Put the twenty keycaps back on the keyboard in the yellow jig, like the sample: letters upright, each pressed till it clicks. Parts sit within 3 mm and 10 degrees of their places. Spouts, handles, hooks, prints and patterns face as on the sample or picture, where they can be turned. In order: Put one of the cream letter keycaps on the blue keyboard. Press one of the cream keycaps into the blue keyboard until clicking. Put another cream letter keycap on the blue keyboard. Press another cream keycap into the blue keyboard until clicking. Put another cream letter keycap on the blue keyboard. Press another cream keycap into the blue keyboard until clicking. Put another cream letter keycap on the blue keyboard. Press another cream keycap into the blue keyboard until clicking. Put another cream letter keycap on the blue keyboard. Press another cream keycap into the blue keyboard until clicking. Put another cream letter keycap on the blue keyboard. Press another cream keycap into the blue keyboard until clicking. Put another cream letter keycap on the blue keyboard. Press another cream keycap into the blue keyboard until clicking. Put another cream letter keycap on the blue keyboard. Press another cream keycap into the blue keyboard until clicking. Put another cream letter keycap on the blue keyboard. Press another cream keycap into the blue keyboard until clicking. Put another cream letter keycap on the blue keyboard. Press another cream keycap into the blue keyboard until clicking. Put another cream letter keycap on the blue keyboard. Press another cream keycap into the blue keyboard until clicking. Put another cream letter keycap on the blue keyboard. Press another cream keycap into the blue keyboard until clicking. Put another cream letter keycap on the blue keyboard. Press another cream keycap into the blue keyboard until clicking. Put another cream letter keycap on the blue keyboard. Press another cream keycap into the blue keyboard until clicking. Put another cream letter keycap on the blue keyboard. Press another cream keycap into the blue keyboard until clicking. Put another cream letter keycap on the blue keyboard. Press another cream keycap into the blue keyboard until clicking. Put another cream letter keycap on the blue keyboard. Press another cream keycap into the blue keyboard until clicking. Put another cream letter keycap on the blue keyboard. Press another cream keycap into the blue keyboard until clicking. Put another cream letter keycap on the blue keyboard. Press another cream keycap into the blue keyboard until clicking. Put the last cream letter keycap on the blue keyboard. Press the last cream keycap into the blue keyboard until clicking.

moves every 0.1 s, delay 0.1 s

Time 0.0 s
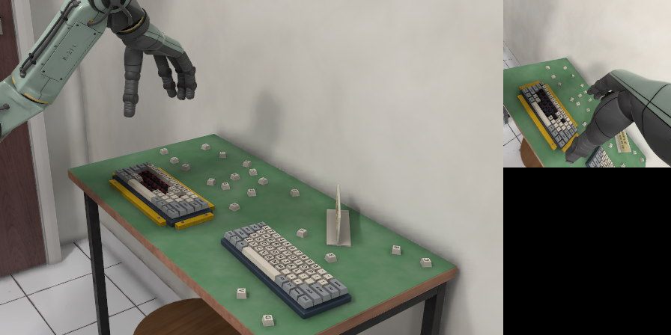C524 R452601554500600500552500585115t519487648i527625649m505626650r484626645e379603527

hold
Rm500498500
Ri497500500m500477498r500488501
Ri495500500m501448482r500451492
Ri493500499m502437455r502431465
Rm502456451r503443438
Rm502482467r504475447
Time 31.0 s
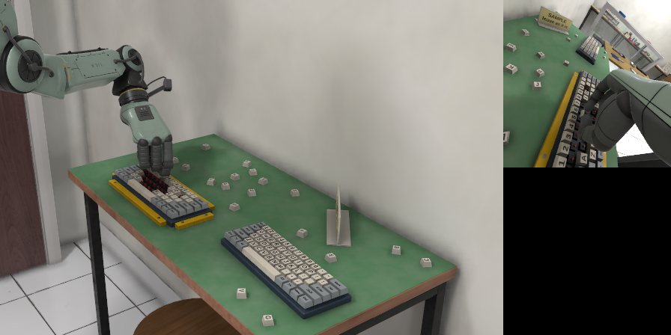C524 R449654583504600493547492412002t522540629i525568631m508553579r486551570e392579537

R500503499t501506498i501495497m500500499
R500507499m500500498r500501499
R499508500t501507497i501493496m500501497r500501498
R500506500
R500504500i501494497
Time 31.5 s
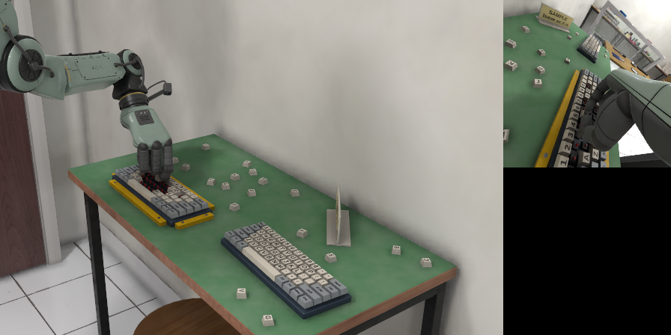C524 R449657583504600493547492412002t522540629i525568631m508554577r486552568e392579538

R500504500t501505498i501495498
Rt500502499i500498499
Rt500499500i500501500
hold
Rt500498500i500501500
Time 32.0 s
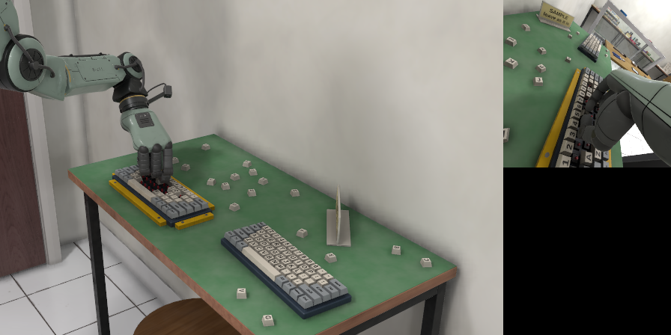C524 R449658583504600493547492412002t522540629i525568631m508554576r486552568e392579538

Ri499504500m500499505r500498505
Rt500501500m500498509r500499506
Rm500498509r500499506
R500499500m500500507r500499506
R500497500m500500503r500498505
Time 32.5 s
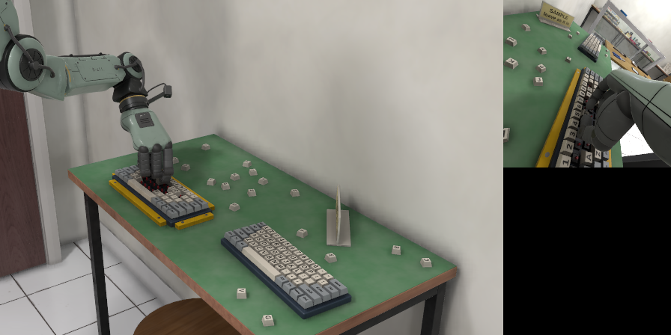C524 R449658583504600493547492412004t522540629i524573631m508552586r487550575e392579538

R500495500t500503500i500498500m500501503r500499504
R500496500t500505500i501495500
R500498499501500501500i501495500
Rt500504500i501495500
R500500500501500501500t500504500i500495500
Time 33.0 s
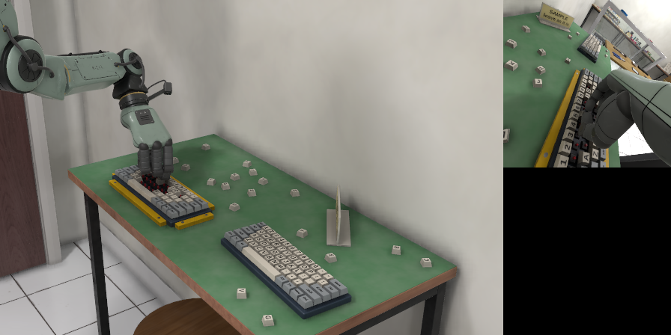C524 R449657583503600494547493412000t522544629i525568631m508553589r487549579e392579537

R500502500i500495500
R500505500t500504499
R500509500500503500500t500502498i500497498
R500512501500506500500t501503498m500500497r500500497
R499517500t501504498i501496498m500499496r500500496
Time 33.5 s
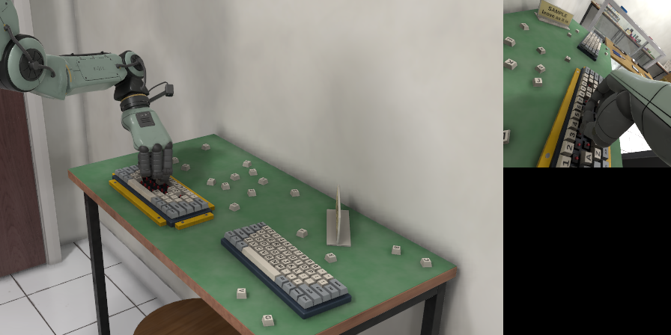C524 R449658583503600495545494411000t522548628i525563629m508553589r487549579e392579538

R499521499t502505499i501494499m500500496
R500520499m500500496r500500497
Rm500500496r500500497
R500520499499500502500m500500496r500500497
Rm500500496r500501497
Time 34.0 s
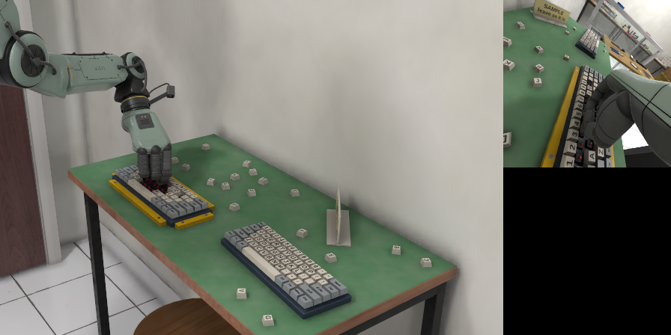C524 R449659584504600495542494409000t521549625i526563627m508553582r487549573e393578540

hold
R500517498i501495501m500500498r500500497
R500506499t502500502i500499502m500500501r500499500
R501493498t501493503i498508503m500499507r500499506
R506489496500499501500t501487503i498514503m500500507r500500508
